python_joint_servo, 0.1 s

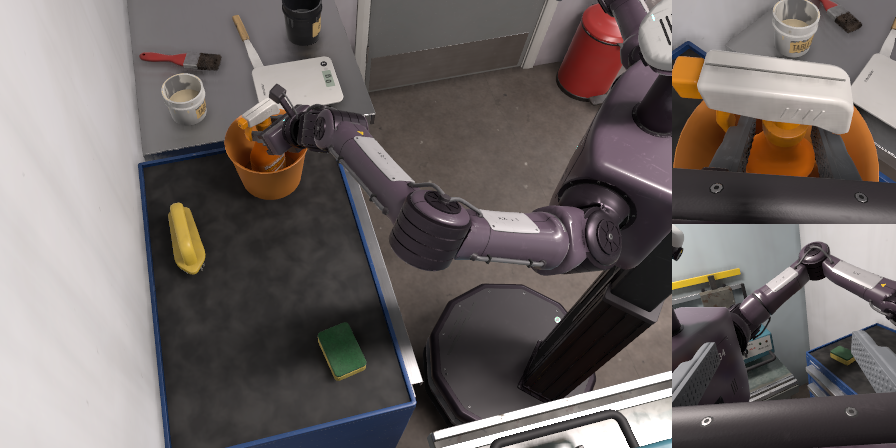R joints 64 63 -21 114 -44 68 -83, 349 -115 443, -33 94 -7, 94 33 -5, 110. L joints -54 139 45 93 -27 -9 -49, 716 210 160, 78 -16 -61, -20 -98 0, 46. Torso joints 757. Camera 173 848 1143, 26 -45 -86, -86 -52 1
right.servo_j([1.108, 1.098, -0.365, 1.984, -0.762, 1.189, -1.452])
right.gripper.move(0.110)
left.servo_j([-0.940, 2.426, 0.778, 1.625, -0.477, -0.150, -0.849])
left.gripper.move(0.046)
torso.move(0.757)

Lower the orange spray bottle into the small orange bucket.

right.servo_j([1.108, 1.098, -0.364, 1.985, -0.762, 1.189, -1.451])
left.servo_j([-0.920, 2.410, 0.774, 1.653, -0.487, -0.155, -0.847])
